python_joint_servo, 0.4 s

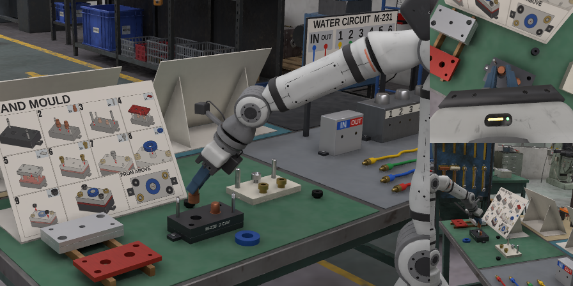R joints -31 -5 123 -6 28 10, 471 238 106, 51 25 -83, 44 -90 0, 19. Torso joints 261. Base. Camera -574 1113 624, 71 -63 -30, -66 -75 1
arm.servo_j([-0.548, -0.079, 2.138, -0.111, 0.490, 0.176])
arm.gripper.move(0.019)
torso.move(0.261)
base.move(0.000, 0.000, 0.000)

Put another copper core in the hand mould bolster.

arm.servo_j([-0.539, -0.072, 2.201, -0.020, 0.418, 0.026])
arm.gripper.move(0.000)
